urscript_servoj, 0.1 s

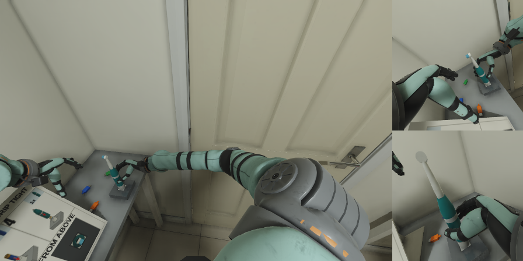R joints 35 38 -51 72 125 -14 5, 557 -106 103, 8 90 -43, 100 -9 -1, 35, tips 13 16 104, 18 63 105, 3 63 105. L joints 59 28 -44 84 82 -80 41, 535 10 235, -10 -14 -99, -79 62 0, 81, tips 13 10 103, 20 -89 104, 5 -89 105. Torso joints 413. Base. Camera 58 -62 676, 54 -55 -64, -71 -71 1
servoj([0.6120, 0.6555, -0.8853, 1.2503, 2.1867, -0.2458, 0.0930]) # right
rq_move(146) # right
set_thumb([0.013, 0.016, 0.104]) # right
set_index([0.018, 0.063, 0.105]) # right
set_middle([0.003, 0.063, 0.105]) # right
servoj([1.0241, 0.4867, -0.7595, 1.4659, 1.4291, -1.3990, 0.7211]) # left
rq_move(0) # left
set_thumb([0.013, 0.010, 0.103]) # left
set_index([0.020, -0.089, 0.104]) # left
set_middle([0.005, -0.089, 0.105]) # left
set_torso([0.413])
set_base([0.000, 0.000, 0.0000])

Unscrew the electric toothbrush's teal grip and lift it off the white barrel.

servoj([0.7190, 0.7463, -1.2344, 1.4522, 2.3080, 0.4490, -0.0613]) # right
servoj([1.0224, 0.4846, -0.7595, 1.4594, 1.4273, -1.3951, 0.7146]) # left
set_torso([0.415])
set_base([0.000, 0.000, 0.0002])
